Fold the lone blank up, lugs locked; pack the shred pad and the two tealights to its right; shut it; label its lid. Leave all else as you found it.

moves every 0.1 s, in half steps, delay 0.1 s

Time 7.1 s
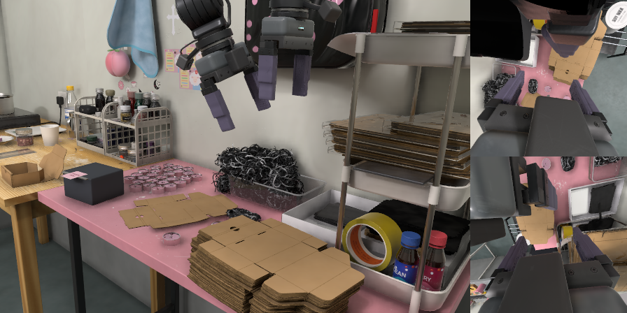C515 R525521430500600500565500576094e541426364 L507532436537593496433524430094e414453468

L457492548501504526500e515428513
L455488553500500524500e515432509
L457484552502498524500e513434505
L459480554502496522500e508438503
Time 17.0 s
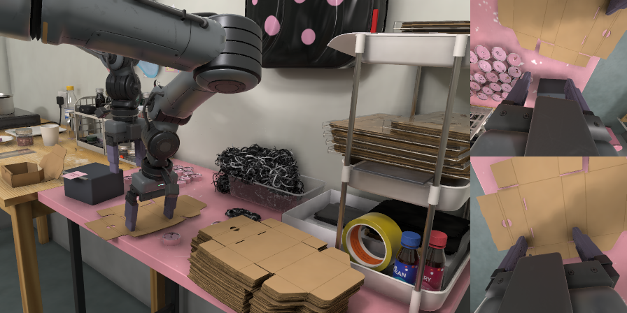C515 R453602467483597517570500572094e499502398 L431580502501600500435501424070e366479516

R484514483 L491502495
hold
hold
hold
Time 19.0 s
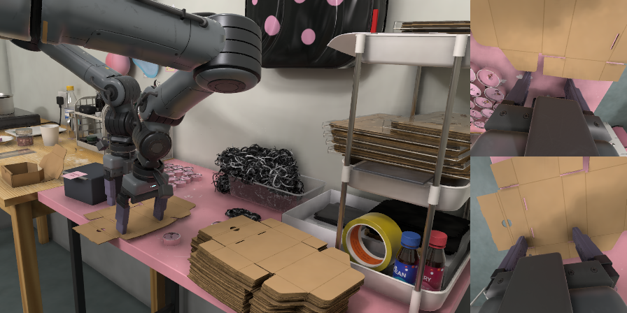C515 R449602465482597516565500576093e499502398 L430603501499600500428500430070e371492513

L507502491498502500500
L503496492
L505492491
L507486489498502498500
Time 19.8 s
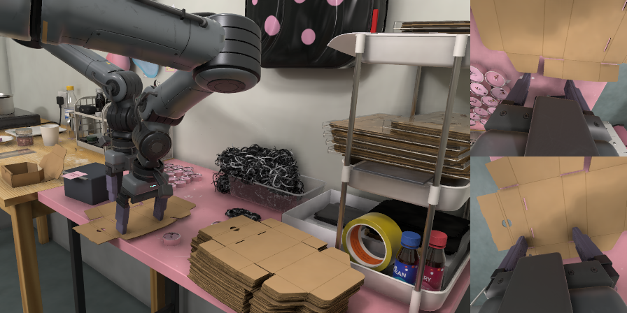C515 R449602465482597516565500576093e499502398 L432599500499600500428499431070e372490513

L529492469489492489500
R497514494 L525500471491494491500
L524506476493498493500
L522514478498500496500
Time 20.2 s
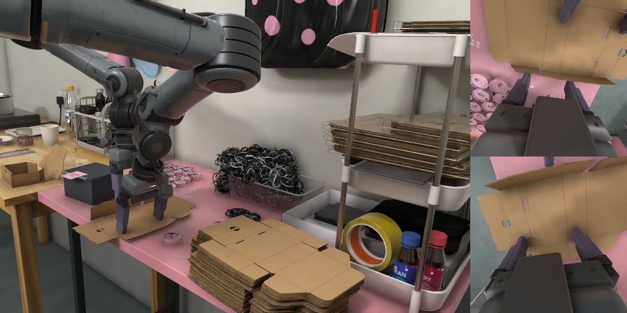C515 R449602465482597516565500576093e499502398 L438597494506600493432499427070e371491513

L514520483500500502500
L507518491495496511500
L500512498489492515500
L498506500
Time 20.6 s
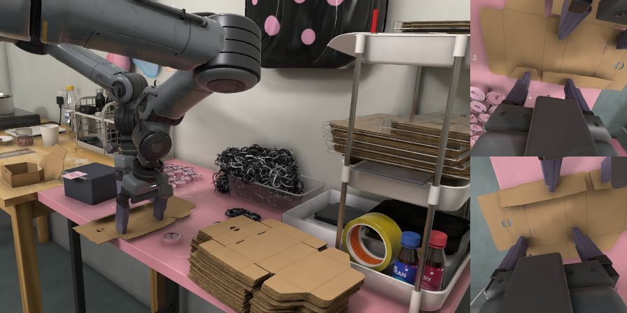C515 R449602465482597516565500576093e499502398 L442601491504599491433496426070e376494510

R498514496 L496504498
hold
hold
hold
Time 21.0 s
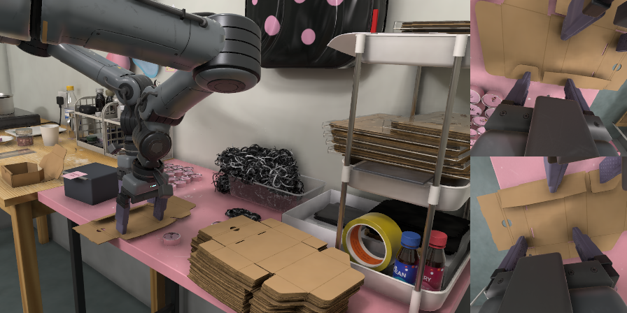C515 R449602465482597516565500576093e499502398 L442601491501599488435492425070e377495509

L498502498498500502500
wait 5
R500514496
hold
R500514498
hold
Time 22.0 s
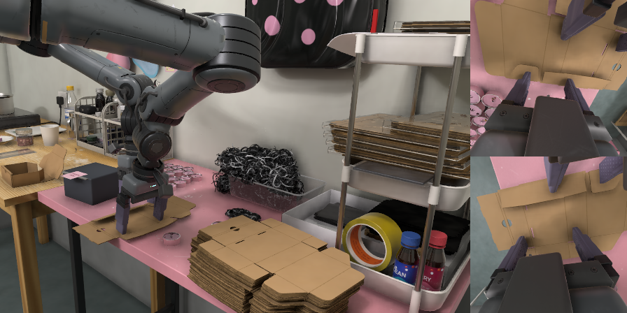C515 R449602465482597516565500576093e499502398 L442601491501599488435491425070e378495509

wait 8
L496496498502500500524e498492502
L494466499508500497500e489468509
L488438499512500495500e480454518
R502514500 L463444493512500497500e468458523
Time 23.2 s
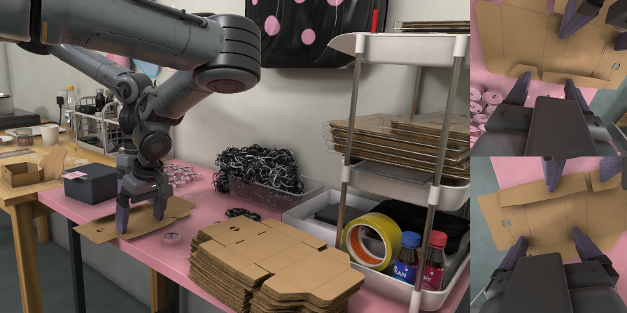C515 R449602465482597516565500576093e499502399 L441598491502600490435494424070e377493510

L432474482510500503500
L425500477509500505500
L434522478507500505500
L462544484
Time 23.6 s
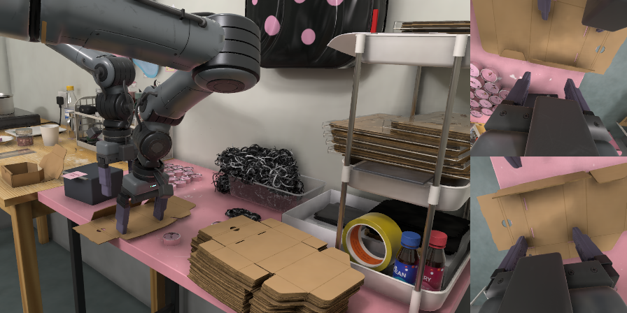C515 R449602465482597516565500576093e499502399 L429591488502600499435500424077e369487515

L493558489500500502500
L505540493
L502514498
hold
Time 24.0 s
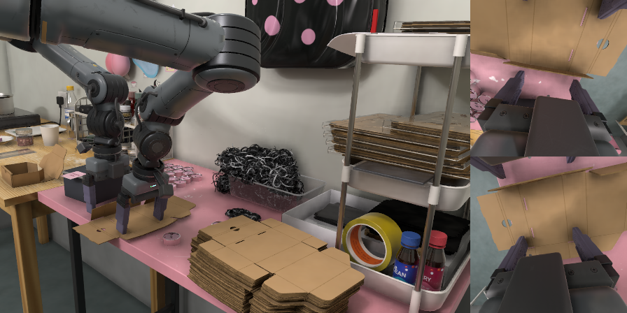C515 R449602465482597516565500576093e499502399 L425601485500600500435500424094e370493514

hold
hold
hold
L500498502
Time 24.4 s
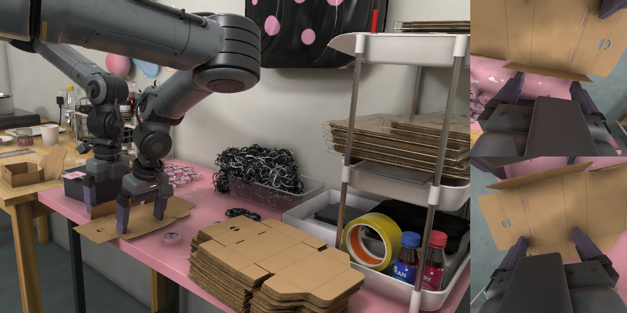C515 R449602465482597516565500576093e499502399 L425601485500600500435500424094e369493514

L502498504
hold
hold
hold
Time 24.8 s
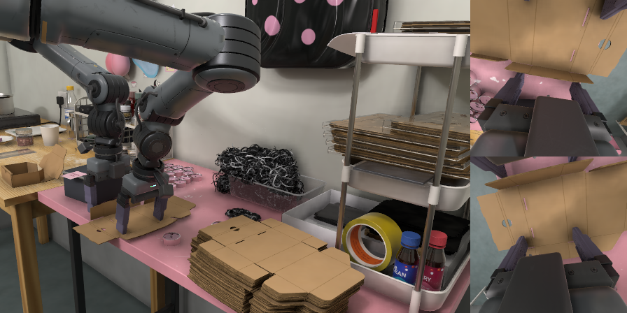C515 R449602465482597516565500576093e499502399 L425601485500600500435500424094e369493514

hold
hold
hold
hold
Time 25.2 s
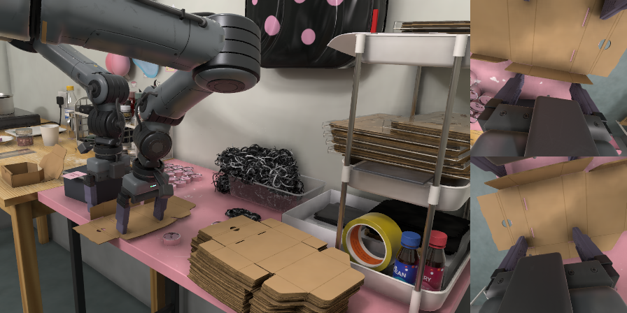C515 R449602465482597516565500576093e499502399 L425601485500600500435500424094e369493514

hold
hold
hold
hold
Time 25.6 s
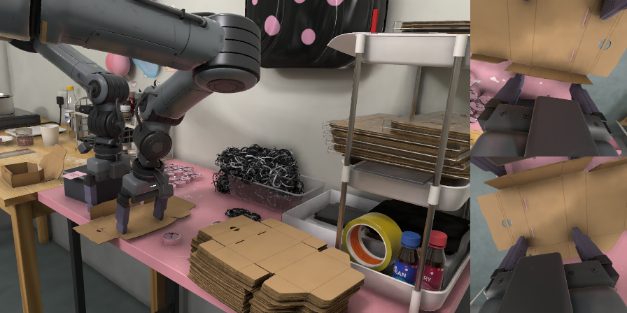C515 R449602465482597516565500576093e499502399 L425601485500600500435500424094e370493514

hold
L504506496
L511510491
L522508482
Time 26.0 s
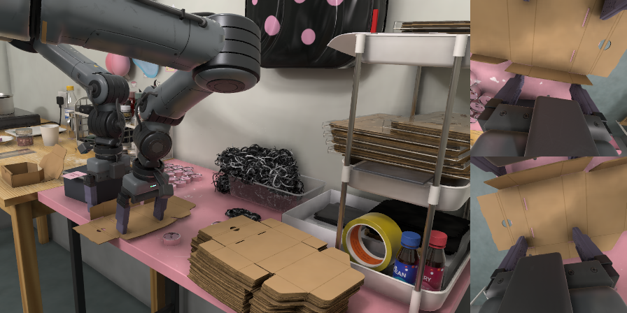C515 R449602465482597516565500576093e499502399 L426601485500600500435500424094e371494513

L528504475e536500480
L528502475e529502483
L524500480e523504486
L519500484
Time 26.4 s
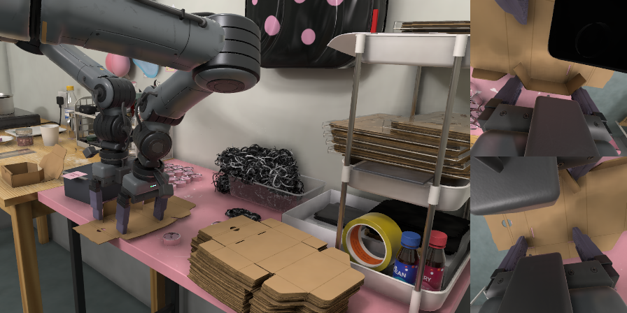C515 R449602465482597516565500576093e499502399 L431602481500600500435500424094e376494510

L520500482500500500490
L513500487500500500460
L503500494498502500460
L498500498498502500460
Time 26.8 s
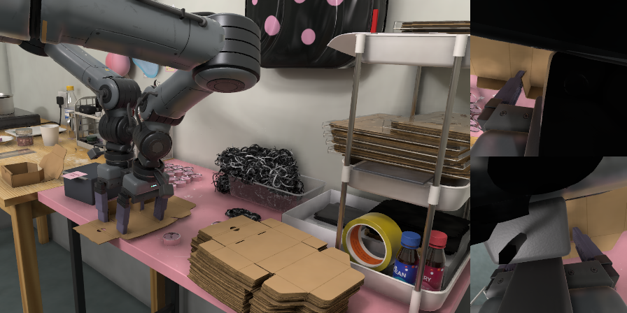C515 R449602465482597516565500576093e499502399 L434602478499600500435500424094e379495508

L498500500500500500500
L500500500500500500490
L500500500500500500460
L498500500500500500470
